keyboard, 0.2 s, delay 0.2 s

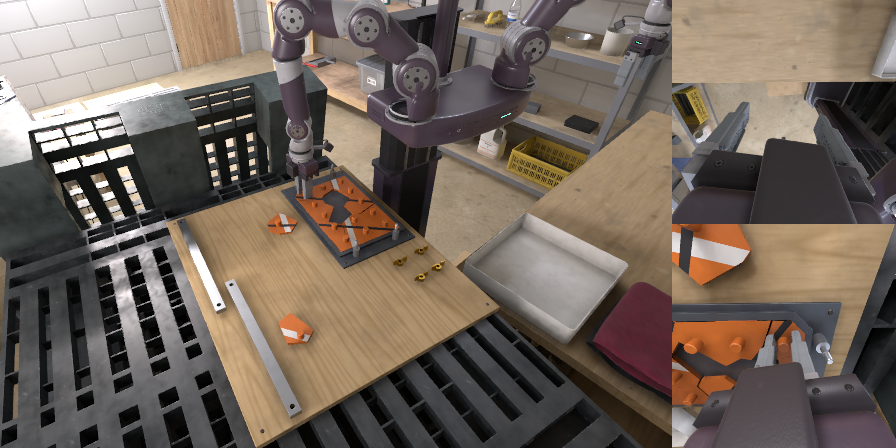R -106 730 1004, 0 100 0, -65 0 76, 23. L 872 465 1195, 0 100 0, -87 0 -50, 94. Base. Camera 1672, -1 65 76, 100 1 0

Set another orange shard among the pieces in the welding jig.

R> d1 r25 s10
